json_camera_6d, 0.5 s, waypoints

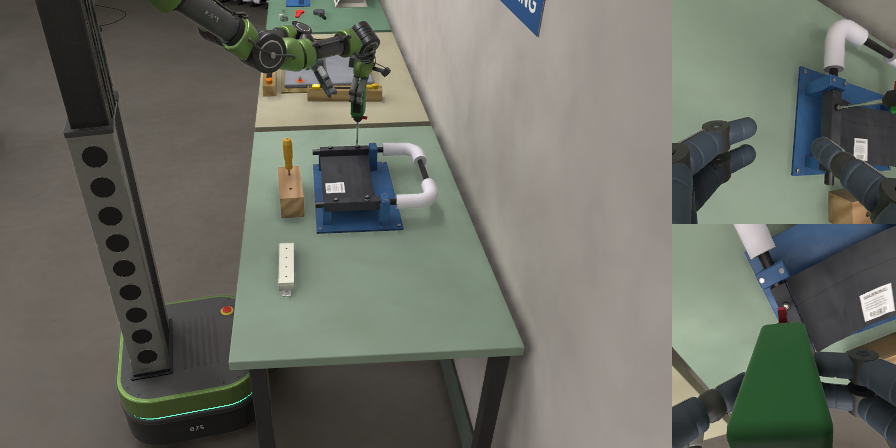R 71 -394 1946, -12 78 62, -27 58 -77, 36, tips 0 -27 128, 12 26 129, -12 26 128. L -15 -459 2124, 49 86 13, 5 12 -99, 41, tips 0 30 145, 12 -29 146, -12 -29 146. Base. Camera 1049, -1 -82 -57
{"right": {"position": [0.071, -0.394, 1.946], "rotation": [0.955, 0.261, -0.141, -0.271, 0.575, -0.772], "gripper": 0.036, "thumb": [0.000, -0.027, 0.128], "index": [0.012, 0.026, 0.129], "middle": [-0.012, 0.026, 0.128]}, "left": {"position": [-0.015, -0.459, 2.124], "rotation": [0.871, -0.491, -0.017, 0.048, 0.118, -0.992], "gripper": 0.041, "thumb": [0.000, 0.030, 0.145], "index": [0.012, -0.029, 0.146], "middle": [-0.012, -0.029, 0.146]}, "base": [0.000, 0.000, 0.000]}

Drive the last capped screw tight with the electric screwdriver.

{"right": {"position": [0.069, -0.396, 1.943], "rotation": [0.971, 0.223, -0.088, -0.205, 0.582, -0.787], "gripper": 0.021, "thumb": [0.000, -0.007, 0.118], "index": [0.012, 0.009, 0.123], "middle": [-0.012, 0.010, 0.123]}, "left": {"position": [-0.014, -0.458, 2.125], "rotation": [0.871, -0.490, -0.017, 0.048, 0.119, -0.992], "gripper": 0.042, "thumb": [0.000, 0.030, 0.145], "index": [0.012, -0.029, 0.146], "middle": [-0.012, -0.029, 0.146]}, "base": [0.000, 0.000, 0.000]}
